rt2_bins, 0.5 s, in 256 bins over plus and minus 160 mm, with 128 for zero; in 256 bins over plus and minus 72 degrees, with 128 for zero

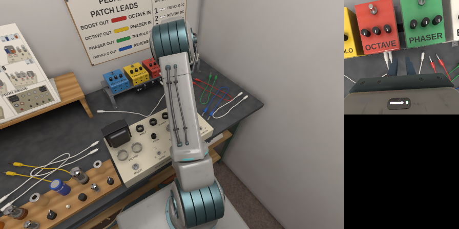R 675 -272 122, 35 0 -94, -1 -100 0, 20. Base. Head -30 50. Camera -10 111 666, 56 -32 -76, -50 -87 0

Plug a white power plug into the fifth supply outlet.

0 128 66 84 127 128 113 208 128 128 128 128 128
